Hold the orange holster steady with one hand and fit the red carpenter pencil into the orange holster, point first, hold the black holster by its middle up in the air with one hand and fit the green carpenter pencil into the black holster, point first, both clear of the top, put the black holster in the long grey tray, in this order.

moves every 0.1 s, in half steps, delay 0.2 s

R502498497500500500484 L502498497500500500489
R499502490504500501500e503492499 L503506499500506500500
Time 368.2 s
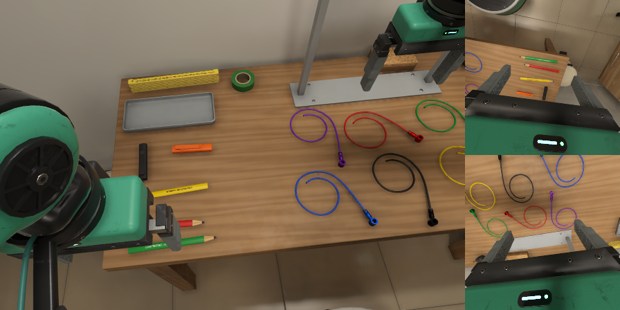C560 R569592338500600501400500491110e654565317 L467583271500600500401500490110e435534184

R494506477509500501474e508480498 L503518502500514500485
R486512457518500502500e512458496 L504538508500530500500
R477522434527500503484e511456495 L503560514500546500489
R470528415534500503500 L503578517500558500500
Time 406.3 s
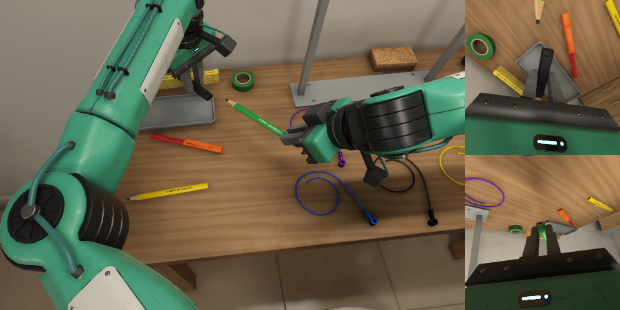C560 R525621332450577541437500423013e642554316 L477623365500600499433499425018e455576275

L517498489
L510498492
L505498496498500499500
hold
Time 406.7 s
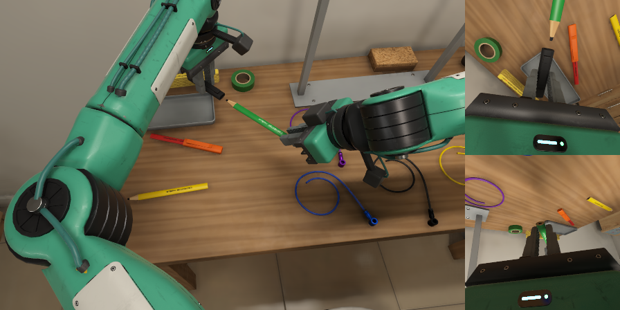C560 R525620332450577541437500423013e642554315 L482623365499600500437500423018e456576276

hold
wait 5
R501498498 L501498496
R498498499
R496496499
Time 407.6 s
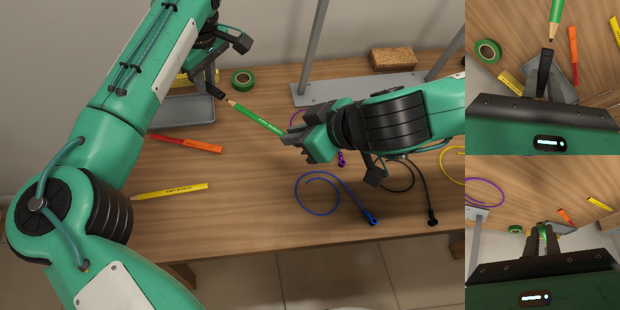C560 R525621332450577541437500423013e642554315 L482623365500600499437499423018e456576276

R494496501498502499500
R492496504
R489496509
R488498511
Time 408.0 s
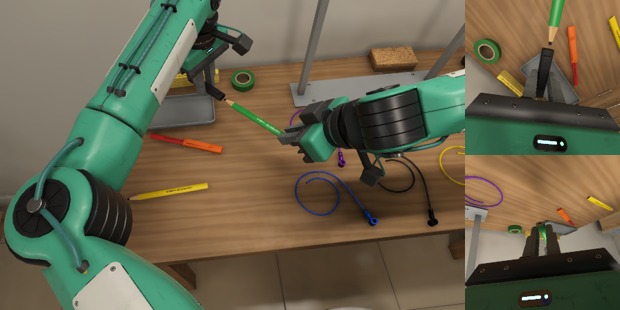C560 R524620333451577540436500423013e640554315 L482623364500600499437499423018e456576276

R484498513
R480496515
R475496519
R470498523
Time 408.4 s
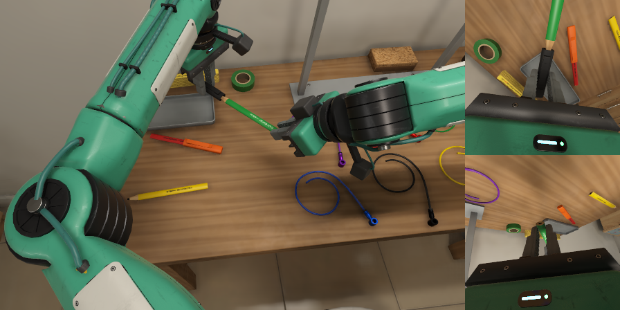C560 R520620336451577540436500423013e637555315 L482623364500600499437499423018e456576276

R465498527
R464498529
R464498529
R469498525
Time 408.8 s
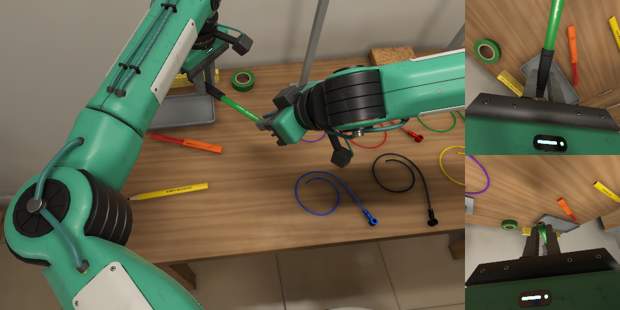C560 R514620341451578540436500423013e631556314 L482623364500600499437499423018e456576276

R475496519
R484496513
R489498509
R494498506
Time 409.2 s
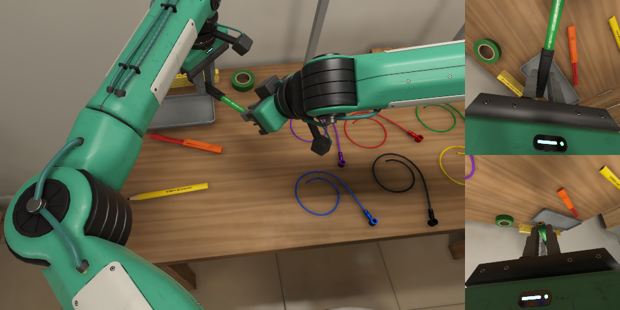C560 R506620347452578540436500423013e624559313 L482623364500600499437499423018e456576276

R496496502
hold
hold
hold
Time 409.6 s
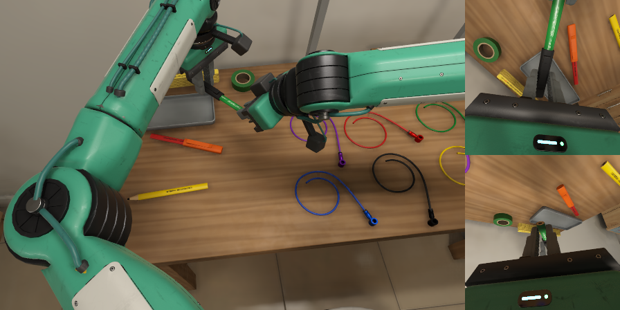C560 R505620348452578540436500423013e622559312 L482623364499600500437499423018e456576276

R502498501
R503498499501500503517
hold
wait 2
R504496498
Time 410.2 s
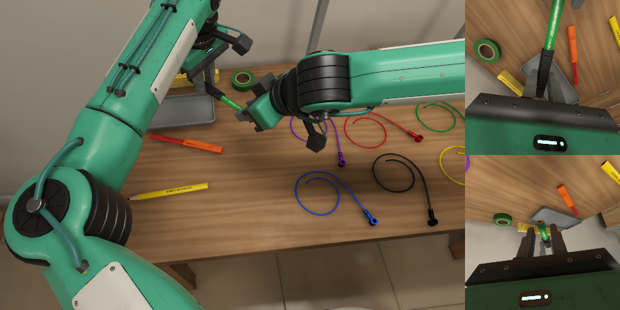C560 R505620348451577540436499423030e622559312 L482623364500600499437499423018e456576276

R505488496 L500496500
R510478492500500500530 L499496502
R520462485
R528448476 L498500499500498500500
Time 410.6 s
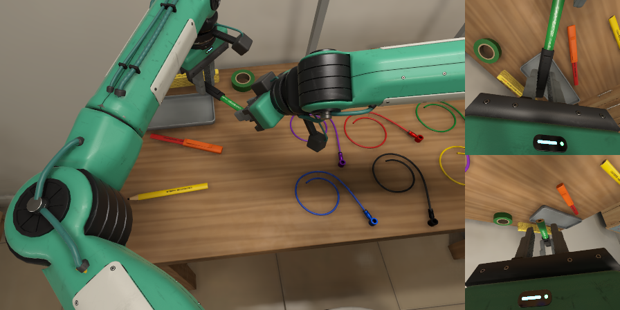C560 R505620348451577540436499423030e622559312 L482623364500600499437499423018e456576276

R536440468 L487506498498490496500
R539444466 L471514500496478492500
R535458473 L450526503493464488500
R525472481 L432536508493452488500
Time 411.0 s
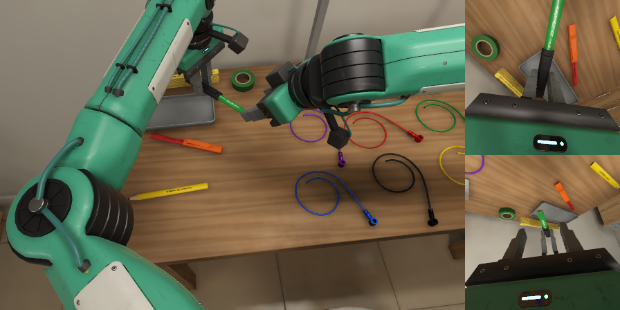C560 R511608343451577540436499423060e629552313 L480624365502600498441500419018e456576276

R512486489 L416546511497440493500
L407550513502436501500
L411544510503442507500
R504498498 L425536508504452512500e506506506
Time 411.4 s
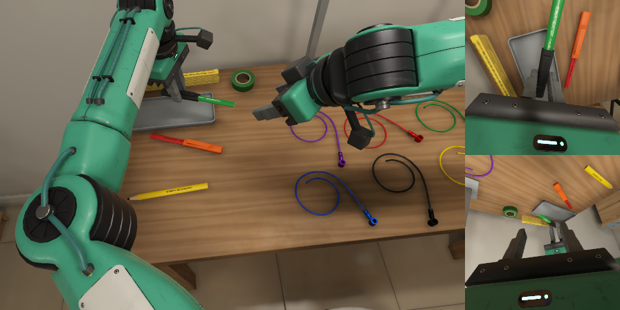C560 R515604339451577540436499423060e634547313 L464633367510599497476499403018e456580275

L448522506502466516500e511498509
L469512503501478513500
L487504501
L497498498501498503500
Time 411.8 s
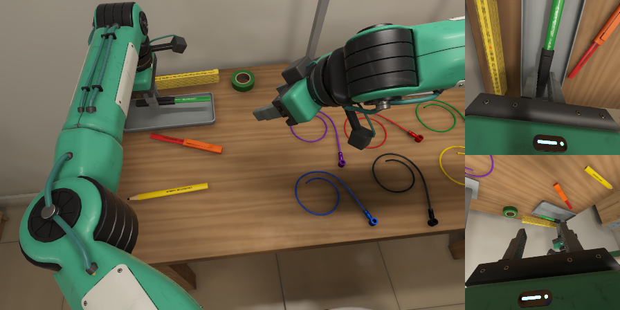C560 R516604339451577540436499423060e634547313 L449641368502600500507500400018e456582275

hold
hold
hold
hold
hold
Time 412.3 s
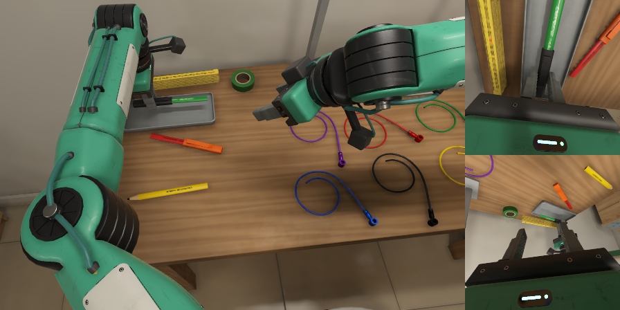C560 R516604339451577540436499423060e634547313 L448641368500600500510500400018e456582276

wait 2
L503502499
L504508498
L502518497
L501524496
L502526497500498500500
L502522497
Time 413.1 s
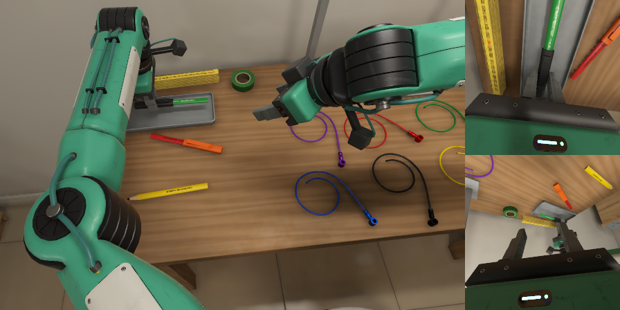C560 R516604339451577540436499423060e634547313 L448643368500600500509500400018e457583276

L501514498
L501506498
hold
hold
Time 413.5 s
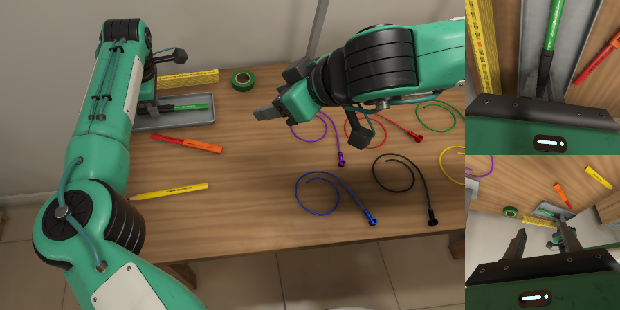C560 R516604339451577540436499423060e634547313 L448649368501600500510500401018e458585276

hold
L502498497500500500510
hold
hold
hold
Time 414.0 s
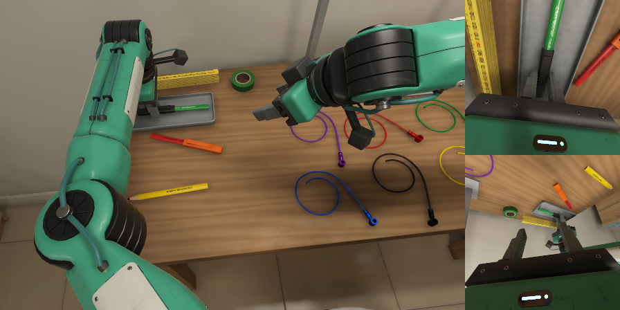C560 R516604339451577540436499423060e634547313 L448649368500600500510500401024e458586276

L501492498
L501484498
L502470497
L504452493
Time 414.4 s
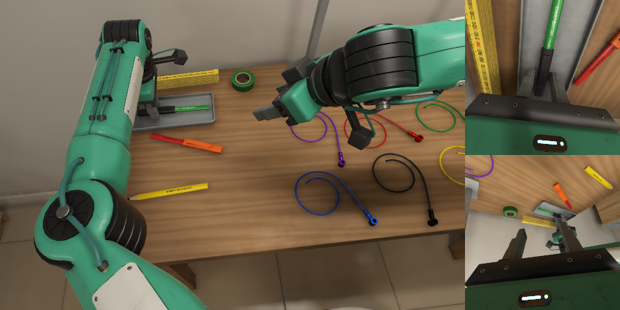C560 R516604339451577540436499423060e634547313 L448649368501600500510500401028e458586276

L509434482
L515424467e471472476
L523422448e459472461
L531422436e456474451
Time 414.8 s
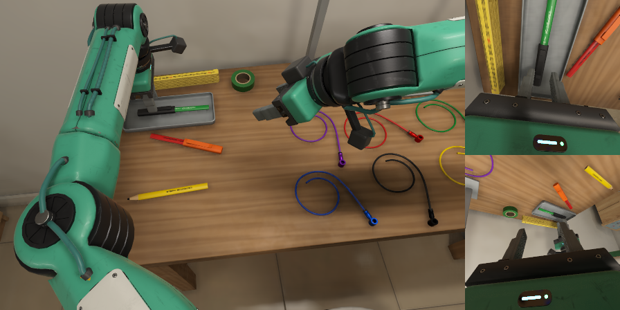C560 R516604339451577540436499423060e634547313 L449638366500600500510500401028e455582274

L529436438
L523454455
L515474474
L508488488
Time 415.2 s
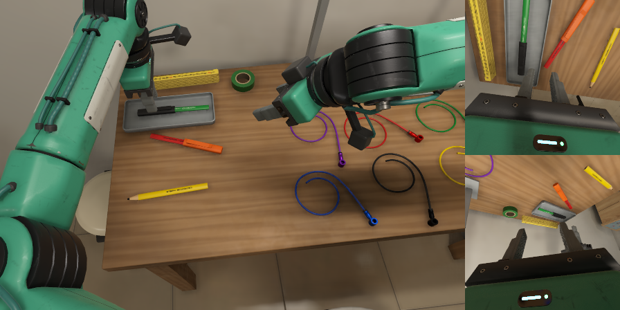C560 R516604339451577540436499423060e634547313 L454623354500600501510501401028e445576263

L503494495499500502500
L501496498
L503496499500500500500
hold
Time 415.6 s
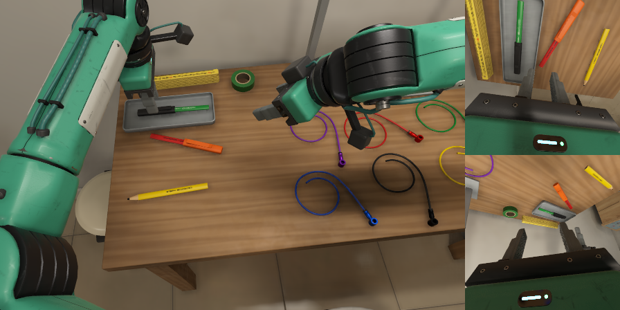C560 R516604339451577540436499423060e634547313 L455621352500600500510500401028e443576261

hold
hold
hold
hold
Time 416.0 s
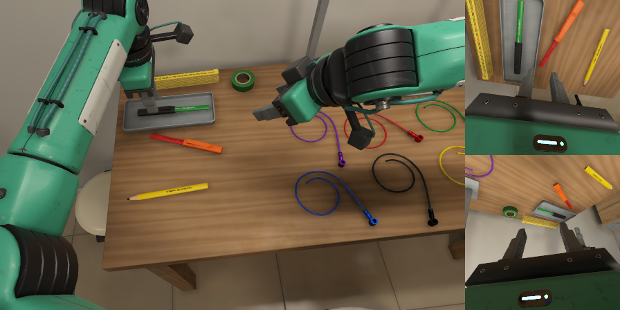C560 R515604339451577540436499423060e634547313 L455621353500600500510500401028e444576261

hold
hold
hold
hold
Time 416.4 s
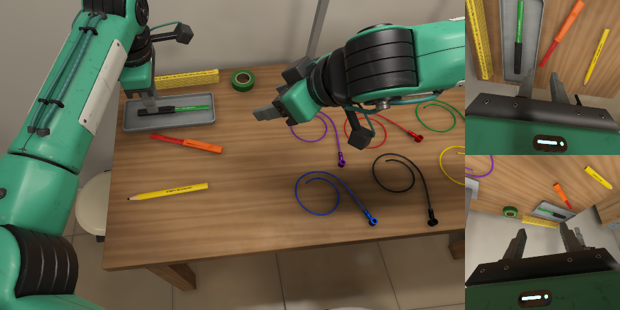C560 R516604339451577540436499423060e634547313 L455621353500600500510500401028e444576261

done
